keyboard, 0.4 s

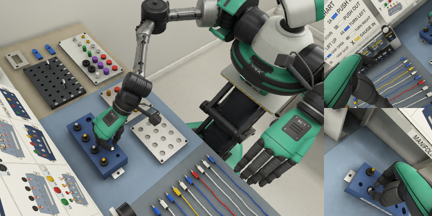R -74 645 319, 0 100 1, -74 0 -67, 2, tips 15 34 124, 16 59 126, 7 44 74, -10 40 66, -21 39 60. L 269 431 208, 0 100 0, 74 0 67, 96, tips 15 12 123, 21 -106 124, 4 -106 125, -13 -107 122, -28 -104 102. Base. Camera 727, 11 80 59, 99 -13 0

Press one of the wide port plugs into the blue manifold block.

R> f3 x2 thumb 0 3 0 index 1 -6 0
